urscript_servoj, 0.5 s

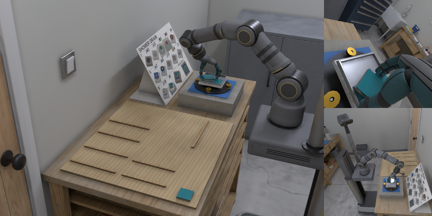R joints 10 42 -9 73 -18 95 143, 437 -194 132, -2 -1 -100, -93 -37 2, 60, tips 13 3 105, 18 75 105, 3 75 105. Torso joints 584. Base. Camera 54 1493 947, 30 -81 -50, -94 -35 2
servoj([0.1826, 0.7339, -0.1647, 1.2805, -0.3093, 1.6568, 2.4874])
rq_move(67)
set_thumb([0.013, 0.003, 0.105])
set_index([0.018, 0.075, 0.105])
set_middle([0.003, 0.075, 0.105])
set_torso([0.584])
set_base([0.000, 0.000, 0.0000])

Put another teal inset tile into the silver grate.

servoj([0.1836, 0.7390, -0.1654, 1.2813, -0.3082, 1.6504, 2.4883])
rq_move(73)
set_thumb([0.013, 0.004, 0.105])
set_index([0.018, 0.072, 0.105])
set_middle([0.003, 0.072, 0.105])
set_base([0.000, 0.000, 0.0001])
